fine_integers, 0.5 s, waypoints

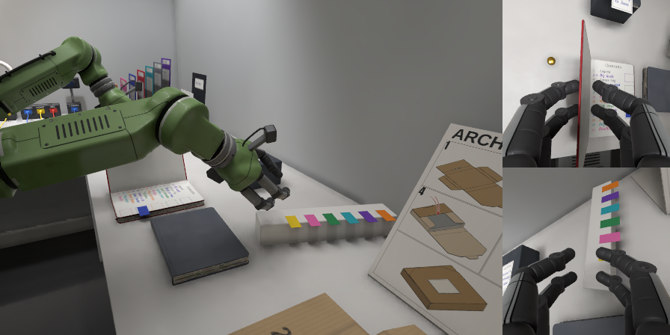R 696 -178 126, 77 16 -62, -17 -88 -44, 26, tips 18 -21 146, 18 21 147, -18 21 146, -18 -21 147. L 521 225 137, 48 -23 -85, 3 -96 27, 15, tips 18 15 147, 18 -15 146, -18 -15 146, -18 15 146. Base. Camera 386 -660 379, 44 82 -35, 88 -47 2
69585,-17751,12553,-25035,4975,-11468,2607,1842,-2145,14633,1842,2062,14685,-1842,2098,14644,-1842,-2119,14679,52110,22513,13676,27896,1346,7017,1453,1842,1520,14681,1842,-1533,14642,-1842,-1458,14620,-1842,1480,14630,0,0,0

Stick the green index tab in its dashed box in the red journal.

78227,-26714,10230,-22516,6914,-11175,2598,1842,-2143,14637,1842,2052,14644,-1842,2070,14616,-1842,-2097,14645,52132,22471,13665,27893,1345,7014,1420,1842,1536,14684,1842,-1481,14626,-1842,-1467,14639,-1842,1492,14626,-2,-6,0
